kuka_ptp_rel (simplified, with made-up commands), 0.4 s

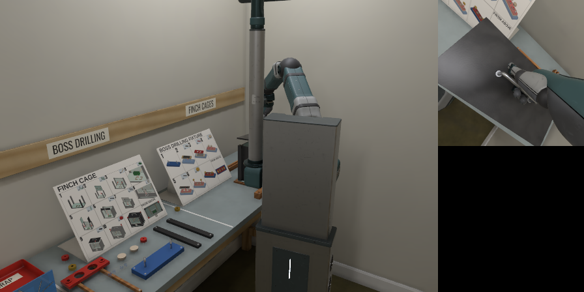R joints -34 47 70 63 -44, 541 311 268, -12 -59 -80, 17 78 -60, 0, tips 63 97 79, 22 58 89, 5 58 90. Torso joints 740. Base. Camera -1235 -265 798, 85 43 -31, 44 -90 -2

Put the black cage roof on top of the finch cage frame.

PTP_REL {A1 0.05, A2 0.17, A3 0.83, A4 -0.92, A5 -0.05}
